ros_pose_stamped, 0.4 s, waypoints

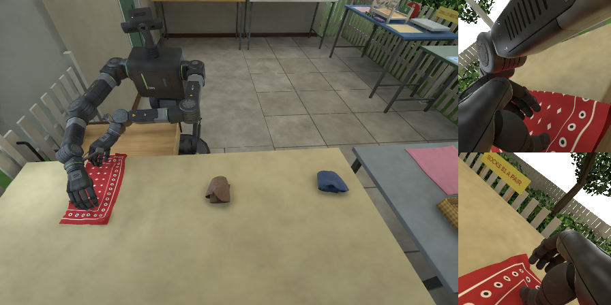R 826 -85 161, 44 30 -85, 70 48 53, 35, tips 15 20 124, 21 71 125, 4 71 125, -13 71 122, -28 73 109. L 616 -157 161, 36 -19 -91, -80 43 -41, 34, tips 16 -21 125, 21 -71 126, 4 -70 125, -12 -71 122, -28 -73 109. Base. Camera 1242 434 902, -69 -1 -72, -3 100 2
right_pose: {position: {x: 0.8256, y: -0.0847, z: 0.1612}, orientation: {x: 0.446, y: 0.852, z: 0.243, w: 0.129}}
right_gripper: {position: 0.0354}
right_thumb: {thumb_x: 0.0153, thumb_y: 0.0203, thumb_z: 0.1245}
right_index: {index_x: 0.0211, index_y: 0.0709, index_z: 0.1253}
right_middle: {middle_x: 0.0038, middle_y: 0.0705, middle_z: 0.1250}
right_ring: {ring_x: -0.0130, ring_y: 0.0711, ring_z: 0.1219}
right_little: {little_x: -0.0279, little_y: 0.0731, little_z: 0.1090}
left_pose: {position: {x: 0.6162, y: -0.1574, z: 0.1611}, orientation: {x: -0.501, y: 0.840, z: -0.179, w: 0.108}}
left_gripper: {position: 0.0341}
left_thumb: {thumb_x: 0.0161, thumb_y: -0.0214, thumb_z: 0.1247}
left_index: {index_x: 0.0209, index_y: -0.0707, index_z: 0.1257}
left_middle: {middle_x: 0.0036, middle_y: -0.0704, middle_z: 0.1252}
left_ring: {ring_x: -0.0124, ring_y: -0.0711, ring_z: 0.1217}
left_little: {little_x: -0.0275, little_y: -0.0728, little_z: 0.1095}
base: {forward: 0.0000, left: 0.0000, turn_left: 0.000}

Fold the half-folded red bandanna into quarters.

right_pose: {position: {x: 0.7836, y: -0.1034, z: 0.2083}, orientation: {x: 0.470, y: 0.849, z: 0.213, w: 0.111}}
right_gripper: {position: 0.0664}
right_thumb: {thumb_x: 0.0153, thumb_y: 0.0062, thumb_z: 0.1244}
right_index: {index_x: 0.0211, index_y: 0.0873, index_z: 0.1254}
right_middle: {middle_x: 0.0038, middle_y: 0.0871, middle_z: 0.1250}
right_ring: {ring_x: -0.0124, ring_y: 0.0874, ring_z: 0.1219}
right_little: {little_x: -0.0269, little_y: 0.0888, little_z: 0.1091}
left_pose: {position: {x: 0.6063, y: -0.1501, z: 0.2067}, orientation: {x: -0.512, y: 0.839, z: -0.158, w: 0.095}}
left_gripper: {position: 0.0658}
left_thumb: {thumb_x: 0.0149, thumb_y: -0.0055, thumb_z: 0.1249}
left_index: {index_x: 0.0209, index_y: -0.0871, index_z: 0.1257}
left_middle: {middle_x: 0.0036, middle_y: -0.0870, middle_z: 0.1253}
left_ring: {ring_x: -0.0125, ring_y: -0.0874, ring_z: 0.1217}
left_little: {little_x: -0.0273, little_y: -0.0895, little_z: 0.1096}
base: {forward: 0.0000, left: 0.0002, turn_left: 0.000}
